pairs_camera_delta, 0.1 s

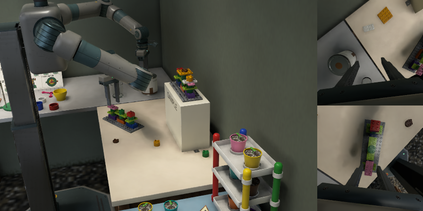R -253 -21 2028, 5 91 41, -73 31 -61, 48. L -86 -188 2225, 5 91 41, -22 41 -89, 80. Base. Camera 911, -5 -91 -41

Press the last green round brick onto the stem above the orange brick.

R: position x=+33 y=+7 z=-55 rotation rx=+0.6 ry=+3.2 rz=+1.4 | L: position x=+0 y=+0 z=-1 rotation rx=+0.1 ry=+0.0 rz=+0.0 | base forward=+0 left=+0 turn_left=+0.0
